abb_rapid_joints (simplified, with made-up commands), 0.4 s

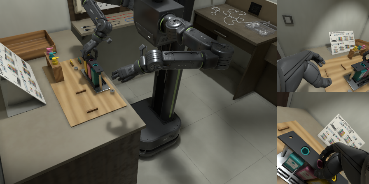R joints 106 23 -112 121 57 -76 105, 465 -22 964, 0 -2 -100, 100 1 0, 37, tips 13 12 105, 20 62 105, 5 62 105, -9 36 47, -18 35 43. L joints 73 96 -72 122 111 -39 31, 440 294 1058, 0 -66 -75, -100 0 0, 42, tips 12 -12 104, 20 -67 105, 5 -66 105, -9 -34 55, -18 -33 50. Torso joints 713. Base. Camera 818 1045 1698, -41 -63 -66, -86 51 4
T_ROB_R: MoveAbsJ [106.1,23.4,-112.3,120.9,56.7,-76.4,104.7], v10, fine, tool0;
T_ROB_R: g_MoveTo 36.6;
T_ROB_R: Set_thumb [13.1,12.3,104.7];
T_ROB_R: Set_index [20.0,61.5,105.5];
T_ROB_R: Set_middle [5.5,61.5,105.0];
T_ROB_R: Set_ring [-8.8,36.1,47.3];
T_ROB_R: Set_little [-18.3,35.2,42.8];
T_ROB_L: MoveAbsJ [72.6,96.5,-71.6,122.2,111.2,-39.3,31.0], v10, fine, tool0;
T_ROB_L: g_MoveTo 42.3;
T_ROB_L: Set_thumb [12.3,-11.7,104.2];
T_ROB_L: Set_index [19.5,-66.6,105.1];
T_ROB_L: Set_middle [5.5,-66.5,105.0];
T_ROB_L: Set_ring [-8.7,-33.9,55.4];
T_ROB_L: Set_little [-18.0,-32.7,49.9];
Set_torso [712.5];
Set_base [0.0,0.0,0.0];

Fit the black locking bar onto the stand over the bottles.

T_ROB_R: MoveAbsJ [108.1,21.6,-116.5,120.8,56.3,-73.4,107.7], v50, fine, tool0;
T_ROB_R: g_MoveTo 21.7;
T_ROB_R: Set_thumb [15.0,36.4,99.6];
T_ROB_R: Set_index [19.5,50.7,103.3];
T_ROB_R: Set_middle [4.7,50.1,101.3];
T_ROB_R: Set_ring [-9.0,36.4,47.2];
T_ROB_R: Set_little [-18.0,35.2,42.8];
T_ROB_L: MoveAbsJ [72.6,96.5,-71.6,122.2,111.1,-39.2,31.0], v10, fine, tool0;
T_ROB_L: Set_thumb [12.8,-12.0,104.2];
T_ROB_L: Set_index [19.6,-66.4,105.1];
T_ROB_L: Set_little [-17.9,-32.3,49.8];
Set_base [-0.1,0.2,0.0];
